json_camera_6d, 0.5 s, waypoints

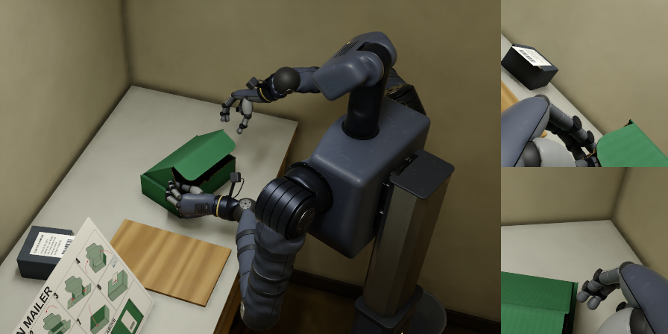R -51 -125 2034, -37 84 39, -61 -54 58, 52, tips 15 14 124, 24 80 125, 6 80 125, -10 40 66, -22 39 59. L -210 52 1961, -60 -43 68, 80 -28 53, 0, tips 16 -40 124, 24 -55 126, 6 -53 122, -10 -43 56, -22 -42 51. Base. Camera 1486, 4 -73 -68
{"right": {"position": [-0.051, -0.125, 2.034], "rotation": [-0.700, 0.019, -0.714, -0.608, -0.541, 0.581], "gripper": 0.052, "thumb": [0.015, 0.014, 0.124], "index": [0.024, 0.080, 0.125], "middle": [0.006, 0.080, 0.125], "ring": [-0.010, 0.040, 0.066], "little": [-0.022, 0.039, 0.059]}, "left": {"position": [-0.210, 0.052, 1.961], "rotation": [0.035, -0.858, -0.513, 0.803, -0.281, 0.525], "gripper": 0.000, "thumb": [0.016, -0.040, 0.124], "index": [0.024, -0.055, 0.126], "middle": [0.006, -0.053, 0.122], "ring": [-0.010, -0.043, 0.056], "little": [-0.022, -0.042, 0.051]}, "base": [0.000, 0.000, 0.000]}

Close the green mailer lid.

{"right": {"position": [-0.114, -0.098, 1.989], "rotation": [-0.633, 0.482, -0.606, -0.771, -0.320, 0.551], "gripper": 0.070, "thumb": [0.015, 0.004, 0.125], "index": [0.024, 0.089, 0.126], "middle": [0.006, 0.089, 0.125], "ring": [-0.010, 0.040, 0.066], "little": [-0.022, 0.040, 0.059]}, "left": {"position": [-0.211, 0.053, 1.961], "rotation": [0.034, -0.860, -0.510, 0.805, -0.279, 0.524], "gripper": 0.000, "thumb": [0.017, -0.057, 0.117], "index": [0.021, -0.041, 0.120], "middle": [0.006, -0.052, 0.122], "ring": [-0.010, -0.044, 0.056], "little": [-0.021, -0.042, 0.051]}, "base": [0.000, 0.000, 0.000]}
